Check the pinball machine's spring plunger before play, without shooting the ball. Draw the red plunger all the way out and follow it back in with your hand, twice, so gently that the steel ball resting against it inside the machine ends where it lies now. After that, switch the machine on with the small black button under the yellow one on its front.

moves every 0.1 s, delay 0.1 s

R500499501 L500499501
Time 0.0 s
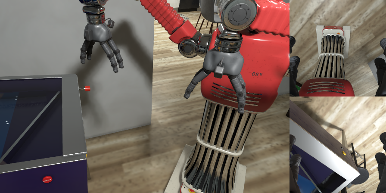C536 R460588427500600500589500455126t518426647i518574647m482574647r482426647e492532503 L550586370500600500411500545126t518574647i518426647m482426647r482574647e630542364

R498503508500502500500t500504500i500496500m500496500r500504500
R493510518499506501500t500507500i500493500m500493500r500507500
R488519531498511502500t500510500i500490500m500490500r500509500 L501498501
R483525541498514502500t500510500i500490500m500490500r500510500
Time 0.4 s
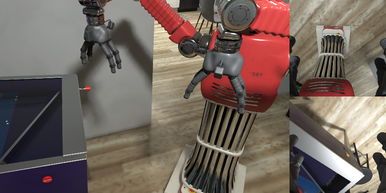C536 R457592433499600499585500448117t518434647i518566647m482566647r482434647e491535509 L550586370500600500411500545126t518574647i518426647m482426647r482574647e630542364

R481529546499515502500t500508500i500490500m500490500r500510500
R480531546499516502500t500506500i500490500m500490500r500511500
R481531545499516502500t500505500i500489500m500489500r500511500
R481531545498516502500t500506500i500489500m500489500r500511500
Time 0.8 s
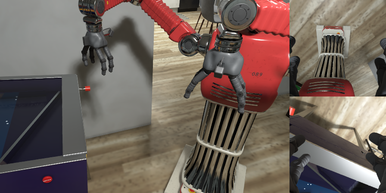C536 R449605452496600497572501430094t518443647i518553647m482553647r482447647e493543525 L550586370500600500411500545126t518574647i518426647m482426647r482574647e630542364

R480532544499516502500t500507500i500489500m500489500r500511500
R479533543499516502500t500508500i500489500m500489500r500511500
R479535542499517503500t500508500i500490500m500490500r500510500
R479535540499516503500t500508500i500496500m500496500r500504500
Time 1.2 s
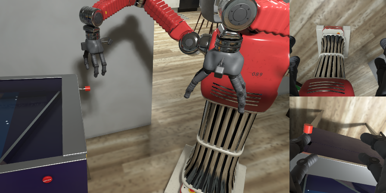C536 R441619469492600495554500416072t518453647i518540647m482540647r482460647e497547534 L550586370500600500411500545126t518574647i518426647m482426647r482574647e630542364

R480536537499515502500t500508500i500497500m500497500r500503500
R480535532499514502500t500499500
R483530525499512502500t500505499i500486498m500486498r500514498
R488522517499509502500t500502500i500499500m500499500r500501500
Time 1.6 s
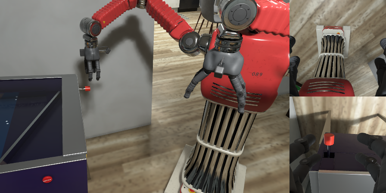C536 R433634482489599496536500407061t518458647i518535647m482535647r482465647e498549537 L550586370500600500411500545126t518574647i518426647m482426647r482574647e630542364

R493513510500505501500t500505500i500502500m500502500r500498500
R497505504
R500500501500501500500t500502500
hold
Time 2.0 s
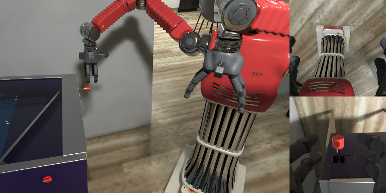C536 R431638485488599496531500405058t518462647i518536647m482536647r482464647e497550537 L550586370500600500411500545126t518574647i518426647m482426647r482574647e630542364

hold
R495502499
R488507496
R484515494
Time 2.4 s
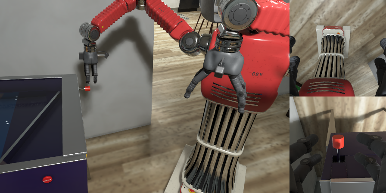C536 R429639484488599496531500405058t518463647i518537647m482537647r482463647e495552536 L550586370500600500411500545126t518574647i518426647m482426647r482574647e630542364

R484522494i500499500m500499500r500501500
R487524495t500504500i500496500m500496500r500504500
R492522498t500508500i500493500m500493500r500507500
R496517499t500510500i500490500m500490500r500510500
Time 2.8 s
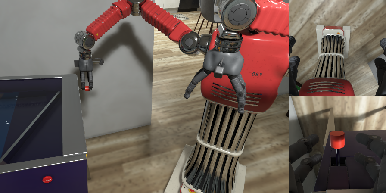C536 R423649482488599496531500405051t518467647i518534647m482534647r482466647e489558532 L550586370500600500411500545126t518574647i518426647m482426647r482574647e630542364

R499511500t500511500i500489500m500489500r500511500
R500505501t500511500i500488500m500488500r500512500
Ri500489500m500489500r500511500
R500499500t500508498i500489497m500489497r500511497
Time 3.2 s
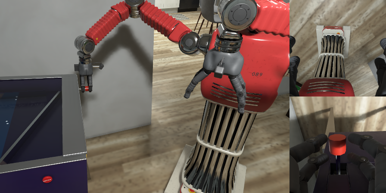C536 R423652482488599496531500405026t518479647i518521647m482520647r482480647e488559532 L550586370500600500411500545126t518574647i518426647m482426647r482574647e630542364

Rt500517493i500477490m500477490r500523490
Rt500526487i500465481m500468482r500532482
Rt500524489i500468484m500475487r500525487
Rt500520491i500472487m500483492r500517492
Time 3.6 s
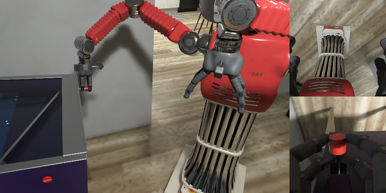C536 R422652482488599496531500405021t519481646i518519646m482511643r482489643e488559532 L550586370500600500411500545126t518574647i518426647m482426647r482574647e630542364

Rt499523489i500469484m500480490r500519490
Rt499525488i500465481m500477488r500523488
Rt499526487i500464480m500475487r500524487
R503499501
R506499502m500476487
R511500504
R517501506e508494507
R522501507
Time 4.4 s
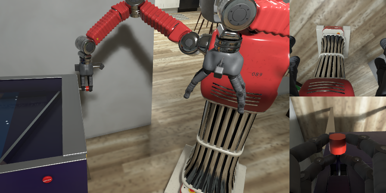C536 R424652483487599495531500405021t519481646i518519646m482511643r482489643e489557533 L550586370500600500411500545126t518574647i518426647m482426647r482574647e630542364

R525502508
R526502509
R525502508
R523501508
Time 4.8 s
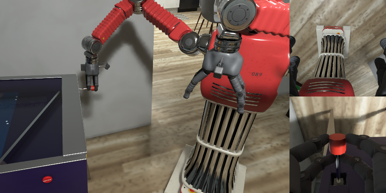C536 R431653485486599495531500405021t519481646i518519646m482511644r482489643e494553536 L549586370500600500411500545126t518574647i518426647m482426647r482574647e630542364

R519501506m500473484r500527484
R516501505
R513500504
hold
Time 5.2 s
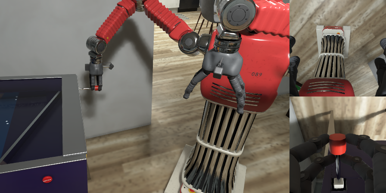C536 R434654486486599495531500405021t519481646i518519646m482511644r482489644e495552536 L549587370500600500411500545126t518574647i518426647m482426647r482574647e630542364

hold
R510500503
R506499502
R500498500
R495498498
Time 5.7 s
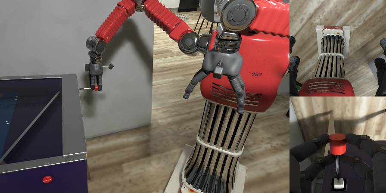C536 R433654486486599495531500405021t519481646i518519646m482511644r482489644e494553536 L549586370500600500411500545126t518574647i518426647m482426647r482574647e630542364

R493497497
R492497497
R491497497
R491497497
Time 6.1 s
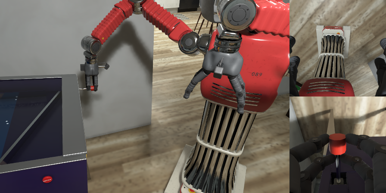C536 R428653484487599495531500405021t519481646i518519646m482511644r482489643e491556534 L549586370500600500411500545126t518574647i518426647m482426647r482574647e630542364

R493497497
R494497498
R496498499
R498498499
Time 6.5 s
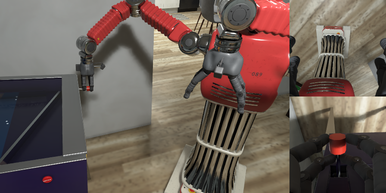C536 R423652482487599495531500405021t519481646i518519646m482511643r482489643e488559532 L550586370500600500411500545126t518574647i518426647m482426647r482574647e630542364

R499498500
R500498500
R505499502
R511500503
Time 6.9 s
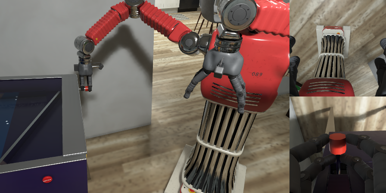C536 R422652482488599496531500405021t519481646i518519646m482511643r482489643e488559532 L550586370500600500411500545126t518574647i518426647m482426647r482574647e630542364

R517501506
R521501507
R525502508e512490508
R526502509e512491508
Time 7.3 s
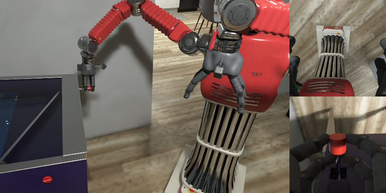C536 R428653484487599495531500405021t519481646i518519646m482511643r482489643e491555534 L549586370500600500411500545126t518574647i518426647m482426647r482574647e630542364

R525502508
R523501507
R520501506
R517500505
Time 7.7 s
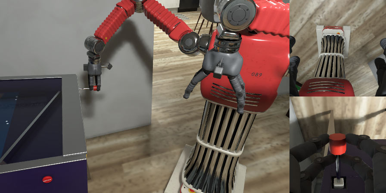C536 R434654486486599495531500405021t519481646i518519646m482511643r482489643e495552536 L549586370500600500411500545126t518574647i518426647m482426647r482574647e630542364

R514500504
R513500504
R510500503
R506499502
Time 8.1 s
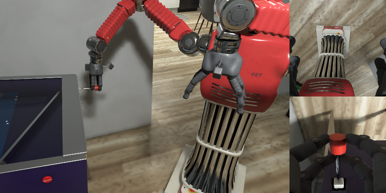C536 R434654486486599495531500405021t519481646i518519646m482511644r482489643e495552536 L549586370500600500411500545126t518574647i518426647m482426647r482574647e630542364

R500498500
R495498498
R493497497
R492497497
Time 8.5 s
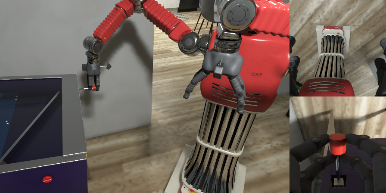C536 R430653484487599495531500405021t519481646i518519646m482511643r482489643e492555535 L549586370500600500411500545126t518574647i518426647m482426647r482574647e630542364

R491497497
R491497497
R492497497
R494497498
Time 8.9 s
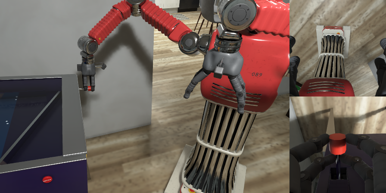C536 R425652483487599495531500405021t519481646i518519646m482511643r482489643e489558533 L550586370500600500411500545126t518574647i518426647m482426647r482574647e630542364

R496498499
R498498499t500520491i500472487m500480489r500521489
R499498500t500507498i500490497m500493497r500507497
R499498500t500499500i500500501m500500501r500499500
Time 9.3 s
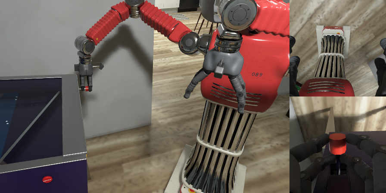C536 R422652482487599496531500405022t519481646i518519646m482511643r482489643e488559532 L550586370500600500411500545126t518574647i518426647m482426647r482574647e630542364

Ri500501500m500501500
hold
Rt500500499i500500499m500501499r500500499
Rt500498500i500502500m500503500r500497500
R501499500t499493500i500507500m500511501r500489501
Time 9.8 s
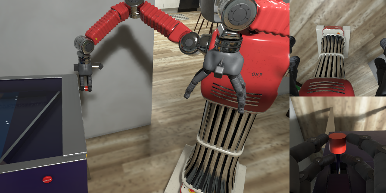C536 R422652482488599496531500405027t519478646i518522646m482514644r482486643e488559532 L550586370500600500411500545126t518574647i518426647m482426647r482574647e630542364

Rt499489500i500510500m500519502r500481502
Rt500488500i500512500m500518502r500482502
R501495501t500489501i500512500m500515502r500485502
R503490501t500489500i500511500m500512501r500488501
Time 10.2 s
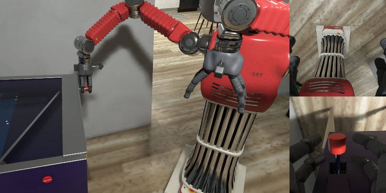C536 R423652482488599496531500405053t519465646i518534647m482533646r482467646e488559532 L550586370500600500411500545126t518574647i518426647m482426647r482574647e630542364

R509482499t500489500i500511500m500512500r500488500
R516477496t500489500i500512500m500512500r500488500
R526481484500497503500t500489500i500512500m500512500r500488500e512485506
R535492471499493506500t500489500i500512500m500512500r500488500
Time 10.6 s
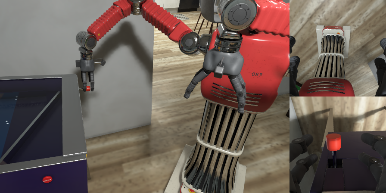C536 R429644479486599496532500405081t519451647i518548647m482547647r482453647e492554534 L550586370500600500411500545126t518574647i518426647m482426647r482574647e630542364

R539504460498490508500t500489500i500511500m500512500r500489500
R536512455498488509500t500488500i500511500m500511500r500489500
R531518453498488509500t500492500i500508500m500508500r500491500
R528520454498489508500t500497500r500495500e481516486
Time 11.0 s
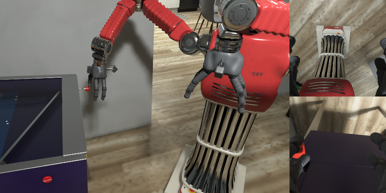C536 R442648461475596491546504411108t519437647i518561647m482561647r482439647e491552530 L550586370500600500411500545126t518574647i518426647m482426647r482574647e630542364

R527522453497489508500
R525523452497488509500
R522524452498488509500
R521524453498489509500
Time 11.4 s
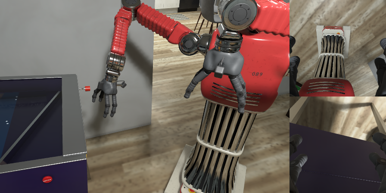C536 R452658441466593484560508420110t519437647i518562647m482562647r482438647e480566524 L550586370500600500411500545126t518574647i518426647m482426647r482574647e630542364

R519523455498489509500
R517521458498490508500
R515521459498490508500
R515523456497490509500e499581475
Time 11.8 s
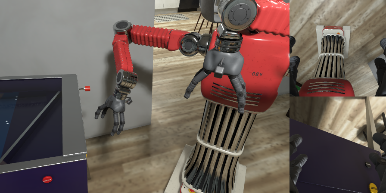C536 R459667425459588477568513428110t519437647i518562647m482562647r482438647e473590518 L550586370500600500411500545126t518574647i518426647m482426647r482574647e630542364

R516525452497489509500
R516525450498488509500
R514523452498489509500
R512521455498490509500e510538465
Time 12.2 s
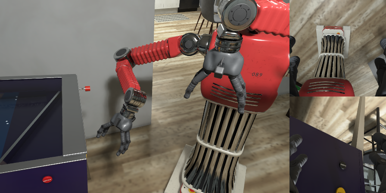C536 R465678402452581467578521441110t519437647i518562647m482562647r482438647e476627502 L550586370500600500411500545126t518574647i518426647m482426647r482574647e630542364

R509516462498491507500e508525471
R505511470498493505500e506517478
R503507481499496503500
R501501491499498502500
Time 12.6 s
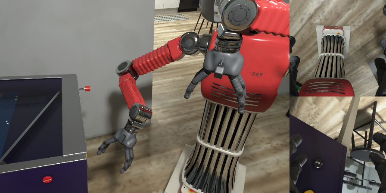C536 R467684389450577460581526448110t519437647i518562647m482562647r482438647e478636492 L550586370500600500411500545126t518574647i518426647m482426647r482574647e630542364

R501499498
hold
hold
hold
hold
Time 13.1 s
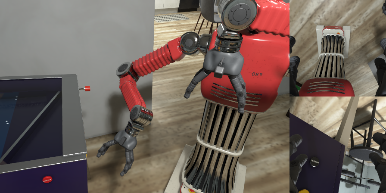C536 R467684388449576460581527448110t519437647i518562647m482562647r482438647e479636492 L550586370500600500411500545126t518574647i518426647m482426647r482574647e630542364

R500497502
hold
hold
hold
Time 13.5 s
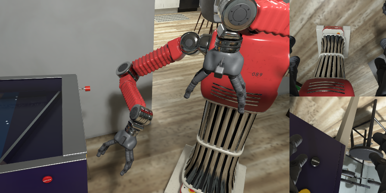C536 R467684388449576460581527448110t519437647i518562647m482562647r482438647e478636492 L550586370500600500411500545126t518574647i518426647m482426647r482574647e630542364

R500501492
R498504483
R496506475
R494506473
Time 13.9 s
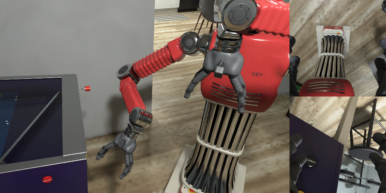C536 R466685382449576460581527448110t519437647i518562647m482562647r482438647e480639487 L550586370500600500411500545126t518574647i518426647m482426647r482574647e630542364

R490504477
R487501483
R486498489
R488497494
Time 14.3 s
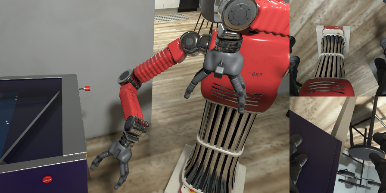C536 R461687374449576460581527448110t519437647i518562647m482562647r482438647e481641479 L550586370500600500411500545126t518574647i518426647m482426647r482574647e630542364

R490496498
R492497499
hold
R496498499r500497500
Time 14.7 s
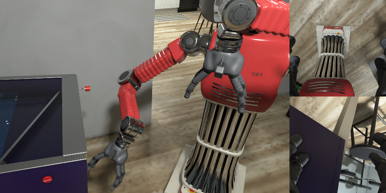C536 R459686374449576460581527448110t519437647i518562647m482562647r482441647e481640479 L550586370500600500411500545126t518574647i518426647m482426647r482574647e630542364

Rr500495500
Rr500494499
R499498499t500499500i500502500m500502500r500491499
R506499502t500496500i500505500m500505500r500486498
R516499505t500492500i500508500m500508500r500481497
R528498511t500492500i500509500m500509500r500479496e500501506
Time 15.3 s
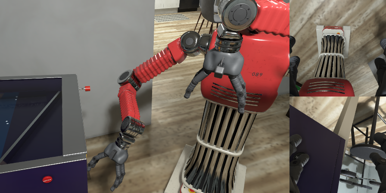C536 R460687374449576460581527448116t519434647i518566647m482566647r482435647e482641480 L550586370500600500411500545126t518574647i518426647m482426647r482574647e630542364

R538496514t500494500r500488498
R539493514m500503500r500501501
R535492512r500507503
R527492509e501501500
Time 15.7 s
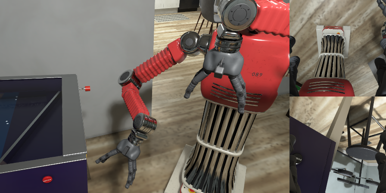C536 R474685379449576460581527448126t519426647i518574647m482574647r482421645e482643482 L550586370500600500411500545126t518574647i518426647m482426647r482574647e630542364

R519494507e499497499
R509495504r500502500
Rr500501500
hold
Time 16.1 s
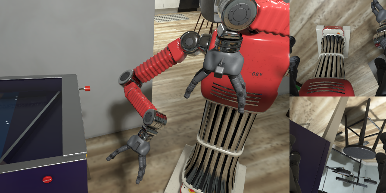C536 R481683381449576460581527448126t519426647i518574647m482574647r482426647e482642482 L550586370500600500411500545126t518574647i518426647m482426647r482574647e630542364

hold
hold
hold
hold
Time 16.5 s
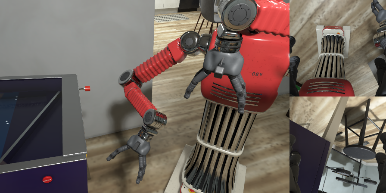C536 R481683381449576460581527448126t519426647i518574647m482574647r482426647e482642481 L550586370500600500411500545126t518574647i518426647m482426647r482574647e630542364

hold
hold
hold
